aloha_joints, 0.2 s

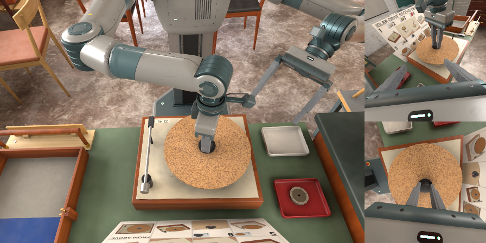R joints 93 10 -88 79 -88 93 -3, 651 27 920, 1 0 -100, 96 -29 0, 30. L joints 49 65 -37 130 -101 57 9, 582 220 994, 54 -61 -58, -75 -66 0, 128. Torso joints 620. Base. Camera 1012 -30 1514, -60 -2 -80, 1 100 -4
[0.860, 1.140, -0.653, 2.266, -1.765, 0.988, 0.149, 1.00, 1.626, 0.169, -1.532, 1.379, -1.534, 1.621, -0.061, 0.24, 0.620, 0.000, 0.000, 0.000]

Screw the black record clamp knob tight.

[0.860, 1.140, -0.653, 2.267, -1.765, 0.988, 0.150, 1.00, 1.629, 0.170, -1.538, 1.379, -1.524, 1.617, 0.592, 0.00, 0.620, 0.000, 0.000, 0.000]
